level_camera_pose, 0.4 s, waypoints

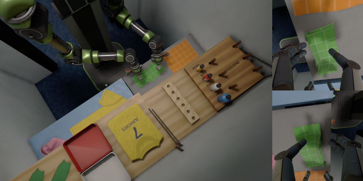R -4 1320 377, 0 100 0, -56 0 83, 60, tips 0 -39 145, 12 38 147, -12 38 147. L 144 1322 456, 0 100 0, 33 0 -94, 60, tips 0 39 146, 12 -38 146, -12 -38 147. Base. Camera 1376, 0 98 19, 100 0 0
R499830344500600500444500583060t500500500i500500500m500500500 L536831364500600500533500406060t500500500i500500500m500500500 B500500500

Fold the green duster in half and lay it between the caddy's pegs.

R490821337500600500444500583060 L538826361500600500482500402060
